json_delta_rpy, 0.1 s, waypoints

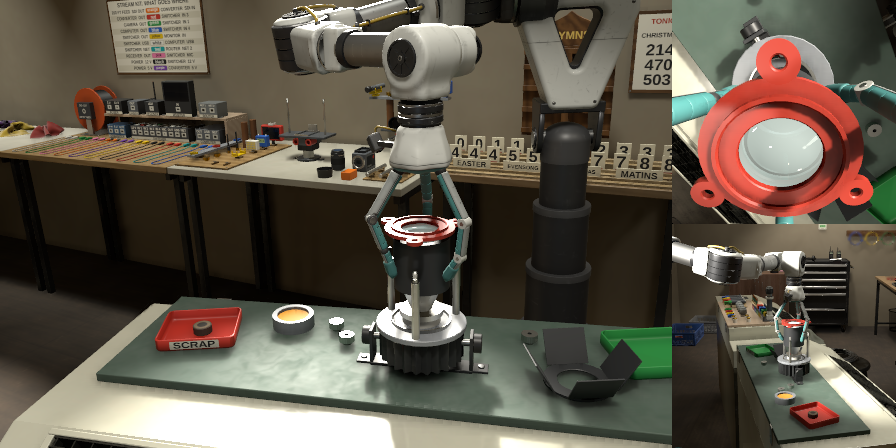R 548 -322 1016, 0 0 -100, -37 93 0, 73, tips 0 -43 199, 38 22 199, -36 22 199. Base. Camera 1385 -335 1364, -94 -12 -32, -11 99 -5

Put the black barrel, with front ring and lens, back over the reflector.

{"arm": {"position": {"x": -1.1, "y": -0.1, "z": -38.7}, "grip": 0.34, "thumb": {"thumb_x": 0.0, "thumb_y": 17.4, "thumb_z": -2.7}, "index": {"index_x": -21.3, "index_y": -14.5, "index_z": -5.0}, "middle": {"middle_x": 19.8, "middle_y": -12.7, "middle_z": -4.8}}, "base": {"forward": -0.9, "left": 0.5, "turn_left": 0.0}}
